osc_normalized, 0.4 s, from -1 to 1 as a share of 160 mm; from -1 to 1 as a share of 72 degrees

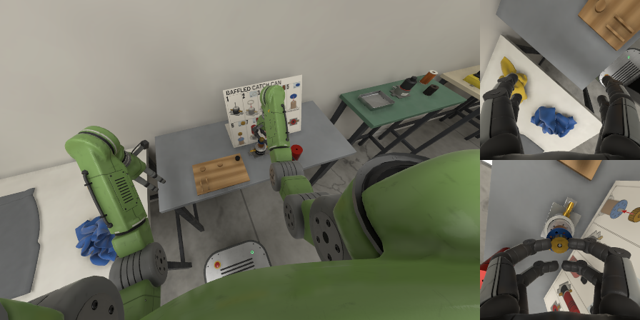R 580 -302 90, 0 0 -100, 89 45 0, 19, tips 19 -17 131, 18 17 131, -18 10 128, -18 -10 128. L 483 235 196, 26 3 -97, -76 -61 -22, 126, tips 18 74 147, 18 -74 147, -18 -74 147, -18 74 147. Base. Head -17 57. Camera 101 -21 743, 51 -16 -84, -30 -95 0

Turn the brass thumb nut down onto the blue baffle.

[-0.092, 0.004, -0.001, -0.001, 0.000, -0.672, 0.93, 0.000, -0.011, 0.005, 0.000, 0.015, 0.001, 0.000, 0.009, 0.005, 0.000, -0.009, 0.005, 0.000, 0.000, 0.000, 0.000, 0.000, 0.000, -1.00, 0.000, 0.000, 0.000, 0.000, 0.000, 0.000, 0.000, 0.000, 0.000, 0.000, 0.000, 0.000, 0.000, 0.000, 0.000, 0.000, 0.000]
